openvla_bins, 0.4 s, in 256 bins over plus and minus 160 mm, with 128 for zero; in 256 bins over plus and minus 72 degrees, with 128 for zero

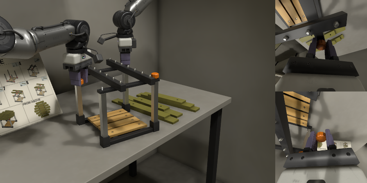R -204 -39 1099, 1 94 35, -46 32 -83, 27. L -53 -131 1344, 2 94 34, -11 -34 93, 27. Base. Camera 1317, -1 -94 -35

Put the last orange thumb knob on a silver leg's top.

170 117 99 127 53 100 45 128 128 128 128 128 128 49 128 128 128
